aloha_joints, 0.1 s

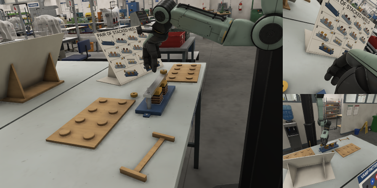R joints 62 -5 115 -25 -82 42, 221 -419 122, 0 0 -100, -28 -96 0, 37, tips 19 28 149, 31 84 150, 8 84 149, -13 49 79. Torso joints 829. Base. Camera 748 337 368, -48 -79 -38, -84 54 -7
[1.080, -0.093, 1.999, -0.442, -1.428, 0.731, 0.32, 0.019, 0.028, 0.149, 0.031, 0.084, 0.150, 0.008, 0.084, 0.149, -0.013, 0.049, 0.079, 0.829, 0.000, 0.000, 0.000]

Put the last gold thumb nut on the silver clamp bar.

[1.030, -0.064, 1.916, -0.370, -1.318, 0.611, 0.32, 0.019, 0.028, 0.149, 0.031, 0.084, 0.150, 0.008, 0.084, 0.149, -0.013, 0.049, 0.079, 0.829, 0.000, 0.000, 0.000]
